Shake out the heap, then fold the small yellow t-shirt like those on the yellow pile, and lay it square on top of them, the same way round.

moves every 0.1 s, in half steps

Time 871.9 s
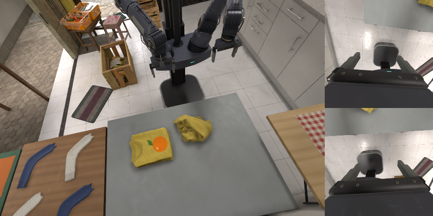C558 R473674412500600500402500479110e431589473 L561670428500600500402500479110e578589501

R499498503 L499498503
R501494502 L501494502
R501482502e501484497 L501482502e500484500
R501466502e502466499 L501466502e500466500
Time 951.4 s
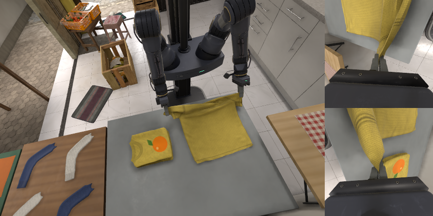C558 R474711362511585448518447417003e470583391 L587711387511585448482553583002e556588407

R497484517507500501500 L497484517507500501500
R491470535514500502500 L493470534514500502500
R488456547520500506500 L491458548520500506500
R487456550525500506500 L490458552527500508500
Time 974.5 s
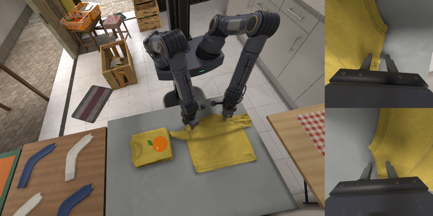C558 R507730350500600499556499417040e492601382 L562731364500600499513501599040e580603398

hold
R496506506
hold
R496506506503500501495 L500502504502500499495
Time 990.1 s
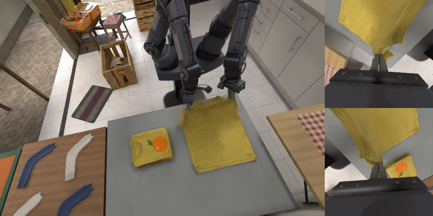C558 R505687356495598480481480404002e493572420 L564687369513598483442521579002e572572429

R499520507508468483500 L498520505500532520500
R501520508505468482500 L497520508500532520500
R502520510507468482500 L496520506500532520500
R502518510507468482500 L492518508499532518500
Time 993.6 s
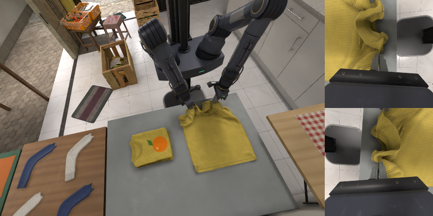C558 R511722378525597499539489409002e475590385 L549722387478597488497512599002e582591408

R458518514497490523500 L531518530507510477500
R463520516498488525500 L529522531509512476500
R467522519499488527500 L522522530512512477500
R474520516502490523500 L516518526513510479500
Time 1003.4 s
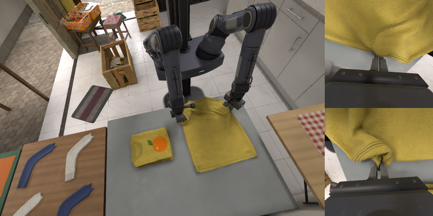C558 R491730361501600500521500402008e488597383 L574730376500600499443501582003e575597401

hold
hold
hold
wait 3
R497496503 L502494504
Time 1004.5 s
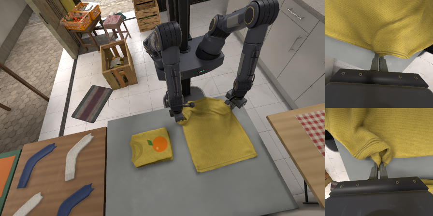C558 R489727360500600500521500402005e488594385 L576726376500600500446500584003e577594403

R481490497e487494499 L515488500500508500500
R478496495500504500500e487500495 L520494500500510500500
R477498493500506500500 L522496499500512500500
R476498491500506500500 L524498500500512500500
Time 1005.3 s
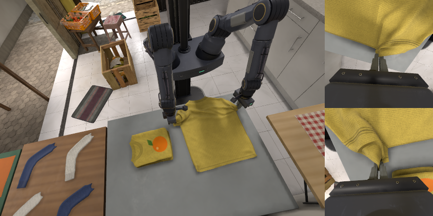C558 R479726356500600500514500401005e480593384 L585725375500600500460500592003e586594406

R482498493 L519498498500508500500
R488500499 L511500500
hold
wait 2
R499498503
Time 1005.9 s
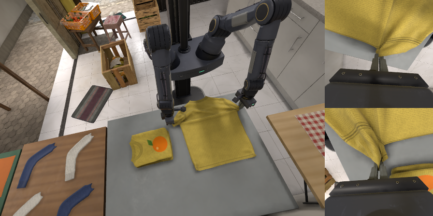C558 R477726356500600500513500401005e478594383 L587725375500600500462500592003e588595407

hold
R500502500 L498502501
R501510497 L499510498
R503514497 L498516496
R504514494 L499518494
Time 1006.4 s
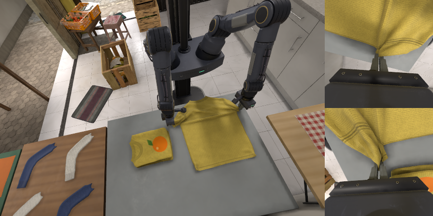C558 R478728355500600500513500401005e479595382 L587728374500600500462500592003e588596406

R503510497 L498512496
hold
R501500502
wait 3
R498498501500500500540 L501500502500500500540
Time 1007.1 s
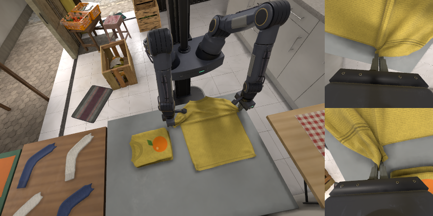C558 R478729354500600500513500401005e479597381 L587729374500600500462500592003e588598404

L501500502500500500540
L499498503500500500540
L498498501499500498540
L498498501499500498529
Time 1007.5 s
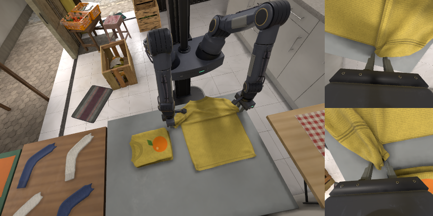C558 R478729354500600500513500401043e479597381 L587729374500600500462500592030e588598404

hold
hold
hold
hold
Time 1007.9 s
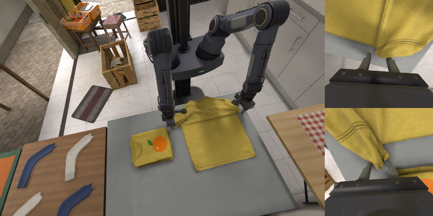C558 R478729354500600500513500401045e479597381 L587729374500600500462500592045e587598404

hold
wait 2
R499482503500504500500 L501482502
R499464503500508500500 L503464501500498500500
R498446501500510500500 L503446501498496501500
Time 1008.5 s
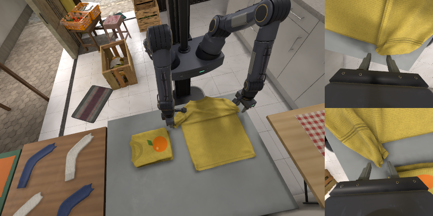C558 R478724354500600500509500400045e479594383 L587724374500600500461500592045e588595406

R496440502500514500500 L502438499498492501500
R498446501500522500500 L500442496498484501500
R498460501500530500500 L499452494496476502500
R500470500500536500500 L498462490496472502500
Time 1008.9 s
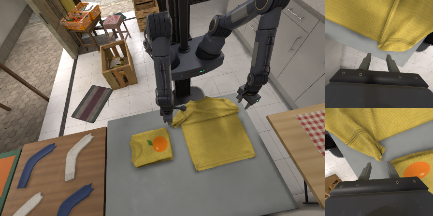C558 R478715354500600500492500400045e480587390 L588713372500600497450502586045e587588413

R500472500500538500500e523488518 L494464487494468501500
R500474500500538500500 L492464482494466501500
R502478499500538500500 L488466479494468501500
R501480497500538500500 L489470474494468501500
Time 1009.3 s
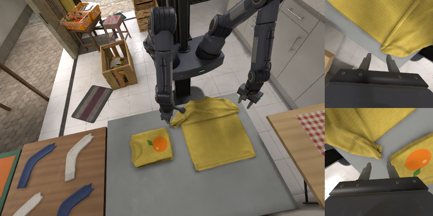C558 R478710354500600500465500406045e484584393 L586707368500600493431505572045e584583416

R500482496500538500500 L485472472494468501500
R500484496500536500500 L484476468495468502500
R503486497500538500500 L481478462494468501500
R503490497500538500500 L478484461494468501500
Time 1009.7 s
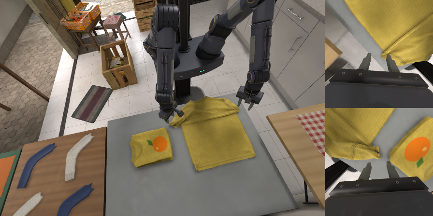C558 R478707352500600500441500419045e487583396 L582702361502599489416507554045e578582416

R503492497500536500500 L478488460494468501500
R501496497500530500500 L481492467494474501500
R504498498500522500500 L484496474496480502500
R502498499500512500500 L491498489498490501500
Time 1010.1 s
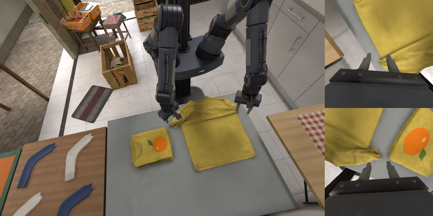C558 R479706352500600500427500432045e490584396 L579701354503599487408508538045e572583413

L497500497
hold
L501498502
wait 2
R508498483497504499500e514510496 L486498504497496499500
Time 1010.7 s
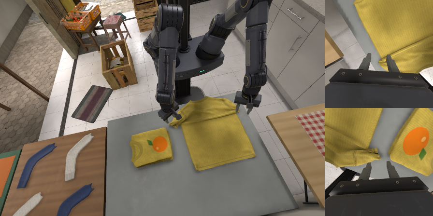C558 R479706351500600500426500433045e490584396 L579701354503599486408508538045e572583413

R519496459493510499500 L471500504494492501500
R532496433489516496500 L451500504490488502500
R538496418487520495497 L441500504487484501500
R541496410486522493500 L430500505487482501500
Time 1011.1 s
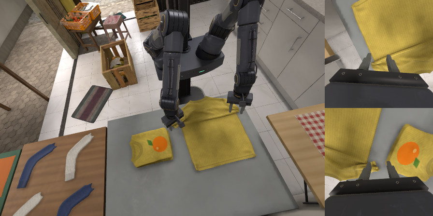C558 R485705339502600494419498441045e494588394 L570701355504598480405509530045e565581414

R537494420487520495500 L434502505489484500500
R524496450489514496500 L456502504492490501500e469500503
Le511500500
Le538500496
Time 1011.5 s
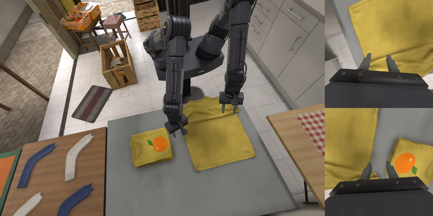C558 R490705328504599487414497449042e497592391 L561702355505597475403510521045e558581415

R501498502 L501498502500500500500e544502496
Le545504498
Le547506497
Le547508497
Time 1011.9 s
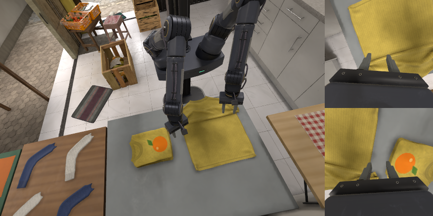C558 R490705327504599487414497449042e497592391 L561701355505597475403510521045e567581415

Le549510498
Le551512497
Le553514496
Le555518495
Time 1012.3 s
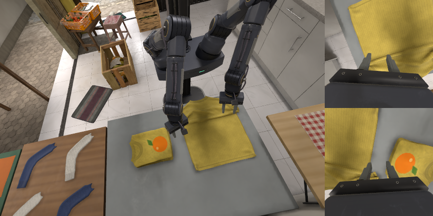C558 R490705328504599487414497449042e496592391 L561701355505597475403510521045e577583414

Le557522496
Le559526496
Le562530497
Le560534497
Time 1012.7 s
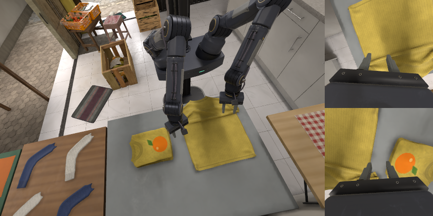C558 R490705328504599487414497449042e496592391 L561701355505597475403510521045e589588414

Le562540497
Le562544497
Le559550496
L499500503e561556495
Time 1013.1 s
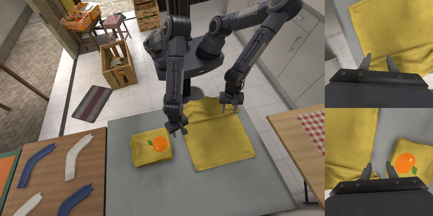C558 R490705328504599487414497449042e496592391 L561701355505597475403510521045e602596413

R501498497 L495500502500498500497e552556494
R513498475495508498500 L470500502494492501500
R524498450489516496500e524530489 L441502504489486500500
R529498441489520494500 L424502506487484501500
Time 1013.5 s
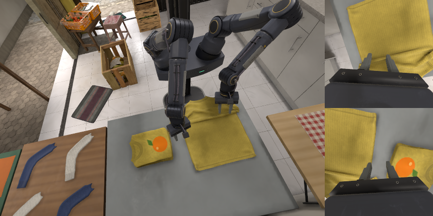C558 R493705321504598482410496456042e498595390 L553702355506596471402511514042e605602411

R529498443489518496500 L419504505490486502500
R526500451491514495500 L418504503491486504500
R527500457493510494500 L417504504491488504500
R524502461493510494500 L415506505490488502500e437514462
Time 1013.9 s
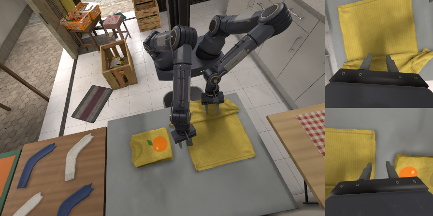C558 R499705310506597476406497465042e502601388 L537703356507594465401509504042e592603403

R522502462491510495500 L410506505490488502500e433518462
R521506464492510497500 L409506503491488504500e427520464
R520506467494510496500 L409506503491488504500e424520468
R519508470493510494500 L409510503491488504500
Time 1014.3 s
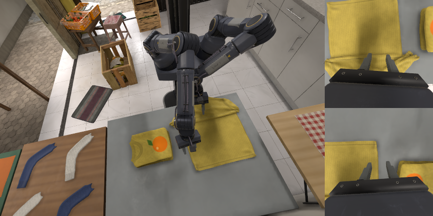C558 R503707303506596472404498472042e504606385 L518705356509591460400507495042e578606396

R518506472493510494500 L411510502491488504500
R517508475494510496500 L410512500491488504500
R515510476494508496500 L412512500493488503500
R513514479494504496500 L417516500495490502500e424538486
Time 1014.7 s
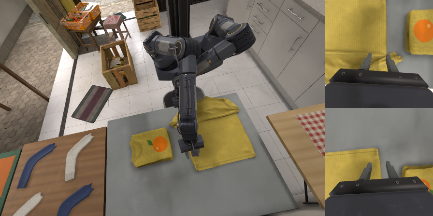C558 R507709297508594467402500478042e505611383 L500708356510589456401504486042e560611392

R513518481495502498500 L419522499495492504500e438552484
R512524484496500500500 L418530497496492506500e445572481
R511526484496500500500 L421532496495492504500e451580483
R508524488 L436528498497494503500e454568490
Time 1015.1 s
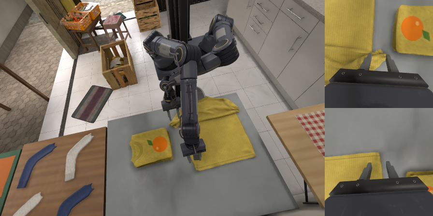C558 R509714293508593464402500479042e506616381 L483714355510588454402501480042e547624389

R505516491497500499500 L453520499e465548496
R504508498 L478508499499498503500e486526498
hold
L501498502
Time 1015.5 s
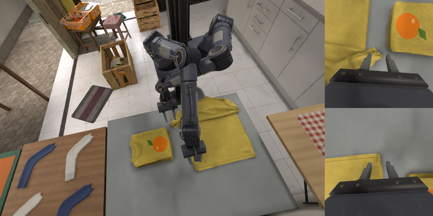C558 R509716292508593464402500479042e506619380 L479716355510588454402500478042e543630388

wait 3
R501496502
L503498501
hold
hold
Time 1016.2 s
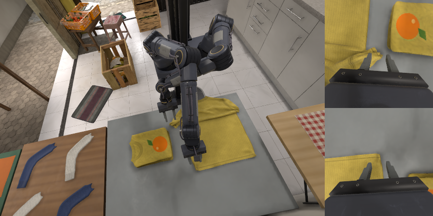C558 R509716292508593464402500479042e506619380 L479716355510588454402500478042e543630388

hold
R502510499 L500508500
R503524497e492522486 L499520498
R504538494e490532483 L498532495e497536497
R503542492 L496538495e496542495
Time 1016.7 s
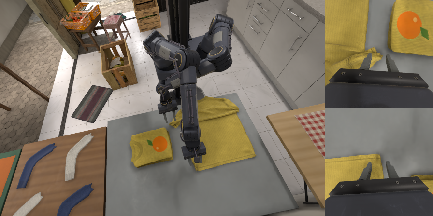C558 R510719291508593464402500479042e504622378 L479719354510588454402500478042e543633388

R504540494 L498538496e497534497
R502532499 L499532498e493526499
R503522501 L501526502
R501520502 L502522504
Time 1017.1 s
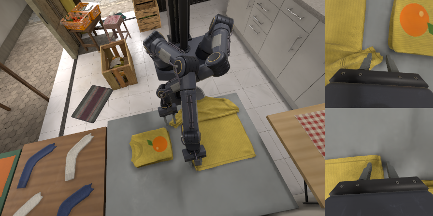C558 R510728290508593464402500478042e504628376 L478727353510588454402500478042e541639387

R501512502 L501516502
R501506502 L501508502
L501502502
hold
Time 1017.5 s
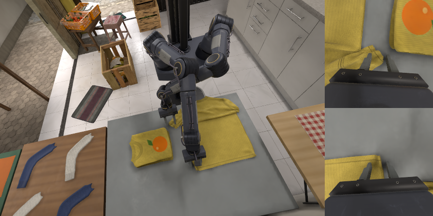C558 R510730290508593464402500479042e504630376 L478729353510588454402500478042e541640387

hold
R501500502500500500494 L501500502500500500494
hold
R502500504
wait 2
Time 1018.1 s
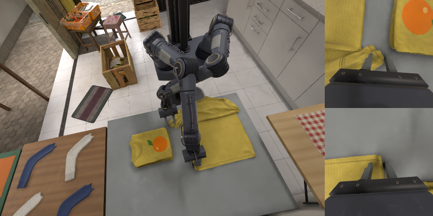C558 R511730290509593464402501479036e504629376 L478729353510588454402500478036e541641387

L501500502
R499500503498500501494 L501500502500500500494
R501500502 L503500501
R503500503501500502494 L503500503500500500494
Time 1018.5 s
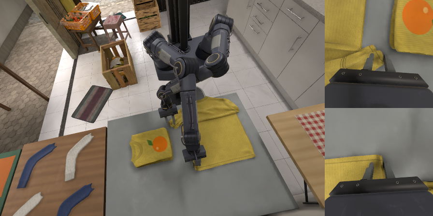C558 R511730290509592463402501479030e504629376 L478729353510588454402500478030e541641387

R503500503 L505500502
R503500503500500500494 L505500502498500501494
R506500504 L508500503
R506500504500500500494 L506500504500500500494
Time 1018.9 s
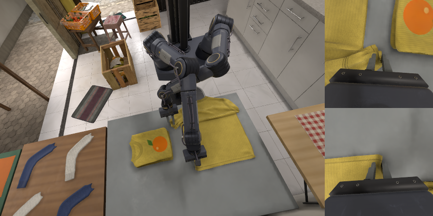C558 R511730290508593463402500479018e504630376 L479729354510588454402500478018e542640387

R506500504 L507500501
R503500503500500500496 L505500502500500500496
R506500504 L507500501
R506500504500500500494 L507500501500500500495
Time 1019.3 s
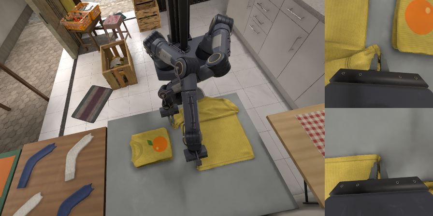C558 R512730291509593464402501479006e505630376 L480729354510588454402500478007e542640387

R506500504 L507500501
R505500502 L506500504
R505500502 L506500504
R505500502 L505500502
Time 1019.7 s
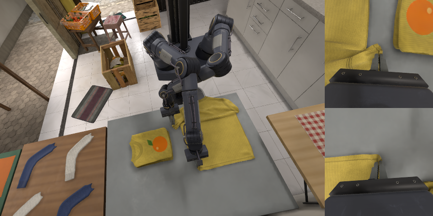C558 R513730291509593464402501479003e506630376 L481729354510588454402500478003e543639387

R503500503
L503500501
hold
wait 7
R502494504499500503500 L503488503499502503500
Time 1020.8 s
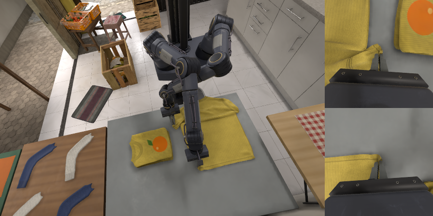C558 R514730291508593464402500479003e506630377 L481729354510588454402500478003e544639387

R502488504 L505474502499504507500
R503480503499502503500 L510458502497506512500e541476495
R505474502500502504500 L513450505498508514500e558482494
R508474503498502505500 L518448507498508514500e566484495
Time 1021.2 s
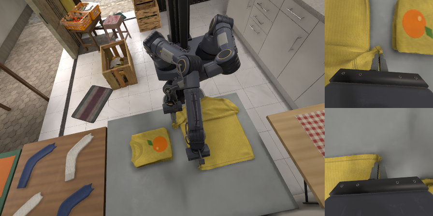C558 R515726291506593463402498480003e508628378 L484721355501588452402491483003e552635386

R511474504498502505500 L526450508496508515500e575488497
R511476504499504507500 L531454510496508515500e579490500
R513480505499504507500 L535458511496508515500e582502503
R516482506497502508500 L542462510498508514500e588510507
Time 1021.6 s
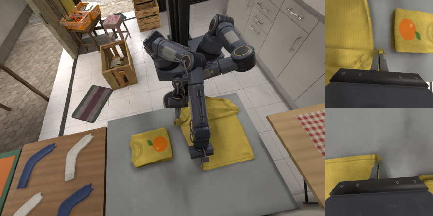C558 R517722292501593462402493482003e512627381 L490712356489586450403481489003e568633386

R516484506497502508500 L544468511497508512500e590522510
R518484505499502507500 L546470510497508512500
R518488505499502507500 L547476512498508514500
R516490506499504507500 L549482511498508514500
